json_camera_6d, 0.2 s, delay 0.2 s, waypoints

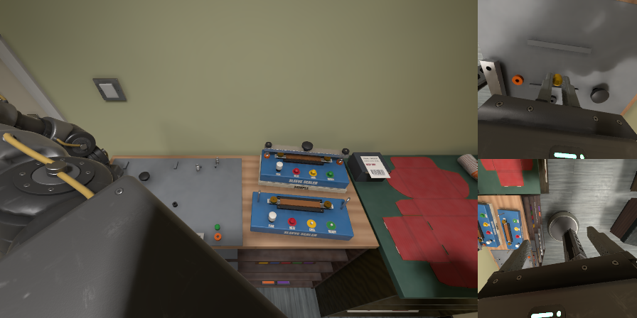R 427 164 162, 0 66 75, 22 73 -64, 110. L -449 138 787, 0 66 76, 9 -75 65, 19. Head 40 49. Camera 1596, 0 -66 -75
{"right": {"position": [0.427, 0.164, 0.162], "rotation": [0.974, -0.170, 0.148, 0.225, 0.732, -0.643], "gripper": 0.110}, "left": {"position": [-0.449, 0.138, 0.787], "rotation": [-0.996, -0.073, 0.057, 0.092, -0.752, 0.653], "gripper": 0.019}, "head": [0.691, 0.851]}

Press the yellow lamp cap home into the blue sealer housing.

{"right": {"position": [0.427, 0.163, 0.163], "rotation": [0.975, -0.169, 0.147, 0.224, 0.732, -0.643], "gripper": 0.110}, "left": {"position": [-0.349, 0.146, 0.766], "rotation": [-0.994, -0.088, 0.071, 0.113, -0.744, 0.659], "gripper": 0.012}, "head": [0.690, 0.851]}
